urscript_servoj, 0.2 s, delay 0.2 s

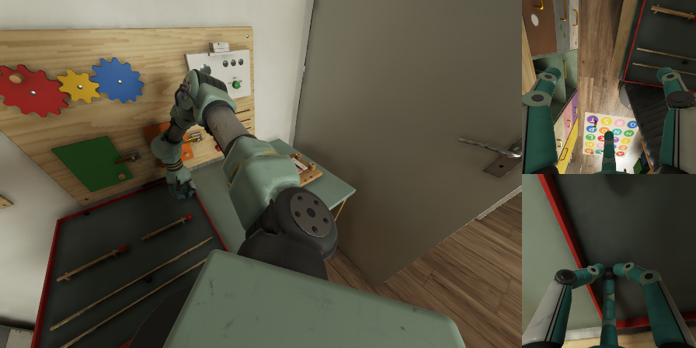R joints -66 135 13 78 146 -49 6, 498 -489 22, 0 0 -100, 99 14 0, 15, tips 0 -15 147, 13 8 147, -14 8 147. L joints 113 19 -103 70 -105 113 -78, 578 117 291, 0 0 -100, 0 -100 0, 142, tips 0 82 147, 71 -41 147, -71 -41 147. Torso joints 248. Base. Head -75 41. Camera 49 -83 591, 20 -72 -66, -96 -27 0
servoj([-1.1471, 2.3569, 0.2280, 1.3611, 2.5469, -0.8477, 0.0971]) # right
rq_move(228) # right
set_thumb([0.000, -0.015, 0.147]) # right
set_index([0.013, 0.008, 0.147]) # right
set_middle([-0.014, 0.008, 0.147]) # right
servoj([1.9744, 0.3336, -1.8025, 1.2229, -1.8335, 1.9735, -1.3648]) # left
rq_move(0) # left
set_thumb([0.000, 0.082, 0.147]) # left
set_index([0.071, -0.041, 0.147]) # left
set_middle([-0.071, -0.041, 0.147]) # left
set_torso([0.248])
set_base([0.000, 0.000, 0.0000])
set_head([-1.3013, 0.7232])

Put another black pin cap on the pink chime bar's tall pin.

servoj([-1.1478, 2.3566, 0.2287, 1.3602, 2.5473, -0.8484, 0.0968]) # right
rq_move(255) # right
set_thumb([0.000, -0.009, 0.144]) # right
set_index([0.004, 0.002, 0.143]) # right
set_middle([-0.006, 0.004, 0.143]) # right
set_base([0.000, 0.000, -0.0001])
set_head([-1.2989, 0.7236])
